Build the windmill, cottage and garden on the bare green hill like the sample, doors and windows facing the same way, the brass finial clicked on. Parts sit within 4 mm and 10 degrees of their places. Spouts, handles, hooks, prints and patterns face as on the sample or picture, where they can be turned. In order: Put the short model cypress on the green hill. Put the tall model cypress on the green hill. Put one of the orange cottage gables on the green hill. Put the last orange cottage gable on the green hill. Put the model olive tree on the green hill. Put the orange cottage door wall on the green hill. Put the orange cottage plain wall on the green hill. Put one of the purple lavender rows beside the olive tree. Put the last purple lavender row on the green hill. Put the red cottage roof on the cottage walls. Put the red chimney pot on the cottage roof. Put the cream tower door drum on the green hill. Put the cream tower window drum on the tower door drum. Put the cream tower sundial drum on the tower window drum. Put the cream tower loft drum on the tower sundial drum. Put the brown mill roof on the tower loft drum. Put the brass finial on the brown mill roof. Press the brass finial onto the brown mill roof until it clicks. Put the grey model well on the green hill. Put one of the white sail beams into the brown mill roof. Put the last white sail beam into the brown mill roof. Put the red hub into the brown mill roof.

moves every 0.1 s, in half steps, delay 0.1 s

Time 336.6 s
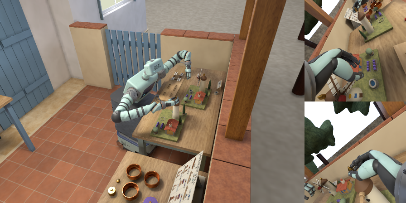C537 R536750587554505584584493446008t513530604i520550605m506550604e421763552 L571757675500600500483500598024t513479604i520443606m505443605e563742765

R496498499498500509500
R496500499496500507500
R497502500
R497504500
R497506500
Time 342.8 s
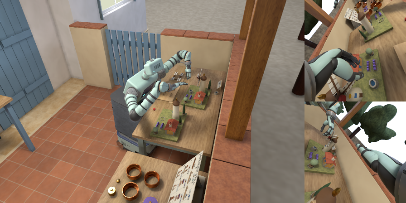C537 R541739593542588522578453541025t551585563i523619583m504627588e455759551 L571757675500600500483500598024t513479604i520443606m505443605e563742765

R497518500t498501500
R499538501t498500501
R497548500t499500500
R497552500
R499554501
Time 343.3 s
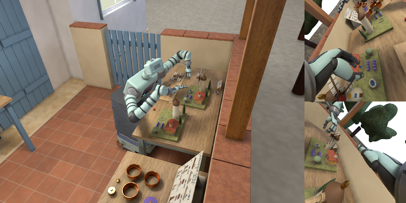C537 R541748592542588522578453540025t547587563i523620581m504629585e453764550 L571757675500600500483500598024t513479604i520443606m505443605e563742765

R499554501
R497548500
R497540500
R496522502
hold
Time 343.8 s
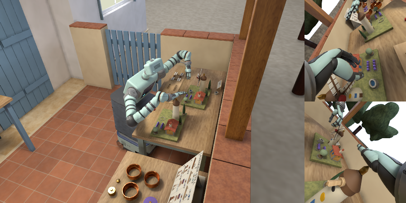C537 R541762592542588522578453540025t547587562i523620581m504629585e448772550 L571757675500600500483500598024t513479604i520443606m505443605e563742765

R499496501
hold
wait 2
R497502500
R499506501
R499506501
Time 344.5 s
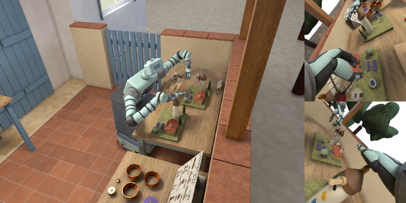C537 R541762592542588522578453541025t547587562i523620581m504629585e448773550 L571757675500600500483500598024t513479604i520443606m505443605e563742765

R499506501
R499506501
R499504501501500499500
hold
hold
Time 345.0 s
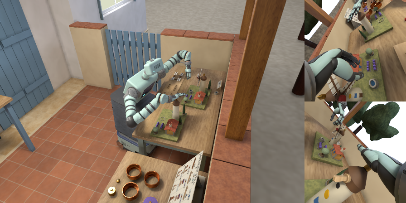C537 R542765593542588522578452540025t547587562i523620581m504629585e447775550 L571757675500600500483500598024t513479604i520443606m505443605e563742765

R499498501
hold
hold
hold
R497500500
R497502500
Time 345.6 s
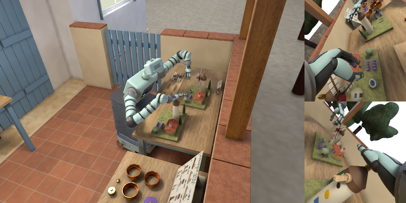C537 R542765593542588522578452540025t547587562i523620581m504629585e447775550 L571757675500600500483500598024t513479604i520443606m505443605e563742765

R497504500
R499504501
R500504500
hold
hold
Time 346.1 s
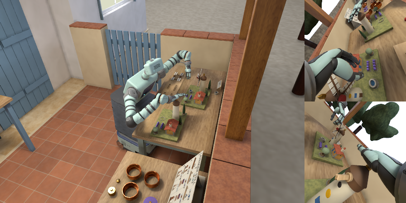C537 R542766593542588522578453540025t547587562i523620581m504629585e447775550 L571757675500600500483500598024t513479604i520443606m505443605e563742765

hold
R499506501
R499508501
R500512500
R501514501503500497500
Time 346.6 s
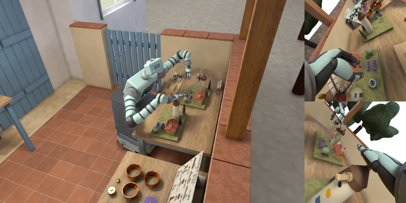C537 R541766593542588522578453540025t547587562i523620581m504629585e447775550 L571757675500600500483500598024t513479604i520443606m505443605e563742765

R501516501
R501518501
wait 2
R503520503
R503522503501500496500
hold
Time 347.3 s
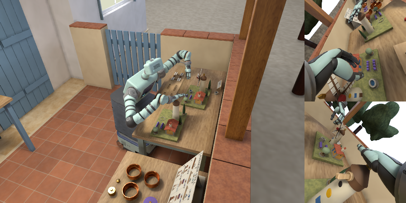C537 R542767593542588522578452540025t547587562i523620581m504629585e447776550 L571757675500600500483500598024t513479604i520443606m505443605e563742765

hold
R501514501
R500506500500500497500
R499498501500500497500
R497486500
R496472502
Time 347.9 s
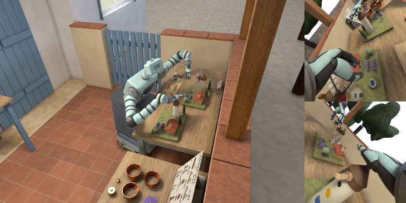C537 R542766593541588522578453541025t547587562i523620581m504629585e447775550 L571757675500600500483500598024t513479604i520443606m505443605e563742765

R496460502
R497446503500500500500
R499434501
R497424500
R497420500
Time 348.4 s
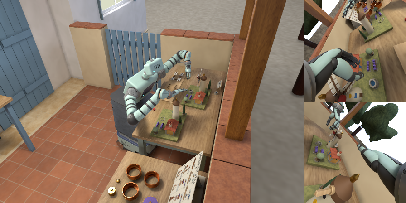C537 R542752593542588522578453541025t547587562i523620581m504629585e450768550 L571757675500600500483500598024t513479604i520443606m505443605e563742765

R497430500
R496448502
R499472501
hold
R497498500
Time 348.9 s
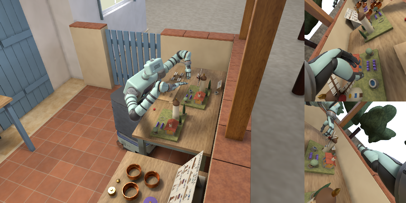C537 R541738593542588522578453541025t547587562i523620581m504629585e455759551 L571757675500600500483500598024t513479604i520443606m505443605e563742765

hold
hold
hold
R499500501
R500502500
hold
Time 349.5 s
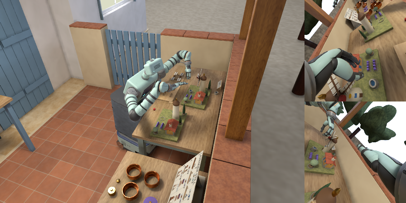C537 R541739593542588522578452541025t547587562i523620581m504629585e455759551 L571757675500600500483500598024t513479604i520443606m505443605e563742765

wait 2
Rt503499501i500499502m500500501
Rt516484510i499492509m500495506
Rt518460525i498482516m501482514
Rt500436537i498475518m502469517
Rt464423534i498477514m502468513
